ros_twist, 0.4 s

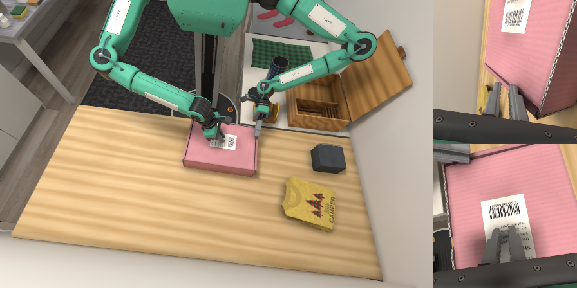R 561 144 99, 2 48 -88, 100 -5 0, 13. L 519 298 106, 89 -6 -46, -46 3 -89, 13. Base. Camera 1003 113 888, -46 1 -89, -11 99 7

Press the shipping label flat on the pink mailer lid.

right_twist: {linear: {x: -0.003, y: -0.053, z: 0.000}, angular: {x: 0.00, y: 0.00, z: 0.01}}
right_gripper: {position: 0.016}
left_twist: {linear: {x: 0.000, y: 0.000, z: 0.000}, angular: {x: 0.00, y: 0.00, z: 0.00}}
left_gripper: {position: 0.015}
cmd_vel: {linear: {x: 0.000, y: 0.000}, angular: {z: 0.000}}
